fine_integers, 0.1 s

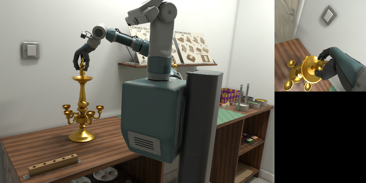R 612 -250 397, 0 1 -100, 100 4 0, 37, tips 14 21 124, 24 73 125, 6 73 125, -10 40 61, -22 40 54. Base. Camera -235 632 534, 48 -85 -21, -86 -50 5
61158,-24967,39684,-21775,-22582,-105,3673,1447,2096,12432,2368,7255,12521,648,7282,12468,-1015,4033,6111,-2197,4045,5398,0,0,0

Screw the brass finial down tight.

61188,-25092,39713,-15777,-27101,-282,2954,1547,2696,12432,2368,6855,12521,648,6882,12568,-1015,4033,6611,-2097,3945,5998,15,-10,-7
